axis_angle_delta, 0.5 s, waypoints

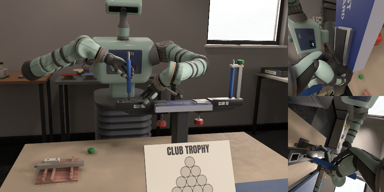R 494 -33 338, 62 52 -59, -61 79 5, 11, tips 14 26 105, 18 49 106, 4 49 105. L 495 18 221, 0 -67 -75, 100 -1 0, 34, tips 13 -12 105, 18 -59 105, 4 -59 105. Base. Camera 1562 -181 498, -96 19 -22, 19 98 2

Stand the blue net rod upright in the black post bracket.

right position: 0.0 0.1 -0.8; rotation: -0.59 -0.81 0.01 1.3; gripper: 0.0; thumb: 0.2 1.4 -0.4; index: -0.1 -1.0 -0.3; middle: -0.1 -0.2 -0.1
left position: 0.0 0.1 0.1; rotation: 0.72 -0.06 0.69 0.7; gripper: 2.0; thumb: 0.3 -3.5 -1.1; index: -0.1 2.1 -0.7; middle: 0.0 1.2 -0.5
base: 0.0 0.0 0.0
